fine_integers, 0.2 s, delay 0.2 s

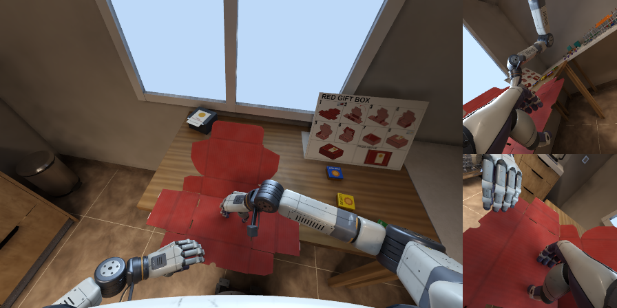R 402 -14 19, -1 -5 -100, 36 93 -5, 50, tips 15 13 125, 21 77 125, 4 79 125, -12 80 122, -27 83 109. L 251 121 23, 19 -54 -82, -27 77 -57, 51, tips 15 -14 124, 21 -79 126, 4 -80 125, -12 -80 122, -27 -82 109. Base. Head 0 50. Camera 124 0 709, 65 0 -76, 0 -100 0
40214,-1437,1877,-5667,-30841,825,4960,1511,1342,12453,2063,7716,12498,411,7889,12488,-1242,8037,12171,-2722,8267,10901,25147,12058,2298,-4893,28647,-8973,5082,1477,-1389,12429,2092,-7936,12560,414,-8005,12534,-1238,-8026,12165,-2736,-8223,10903,0,0,0,1,8715

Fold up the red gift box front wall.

40123,-1648,1077,-5652,-30774,1102,5289,1476,1417,12456,2186,8298,12603,406,8026,12539,-1241,7976,12170,-2716,8273,10901,27948,11043,2059,-4837,28620,-9035,5138,1465,-1403,12430,2092,-7951,12561,410,-8015,12538,-1290,-8030,12128,-2736,-8226,10901,7,-4,-1,1,8713
